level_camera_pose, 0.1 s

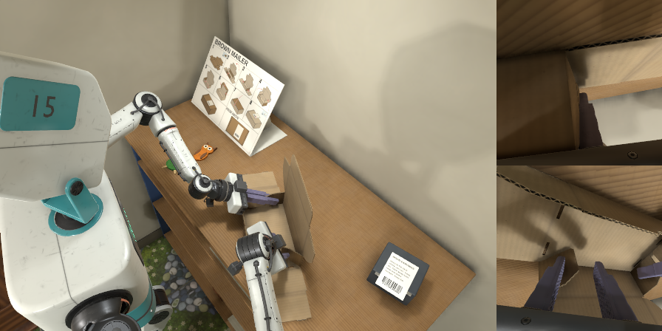R 91 922 492, 32 83 45, -43 -30 85, 45. L 82 947 680, 88 45 14, -16 0 99, 2. Base. Camera 979, 0 75 66, 100 0 0
R523731373532583545457470585045 L520737420588545514484500599002 B500500500

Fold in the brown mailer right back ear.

R526731377533587537471472592045 L521737420588546513485501599000
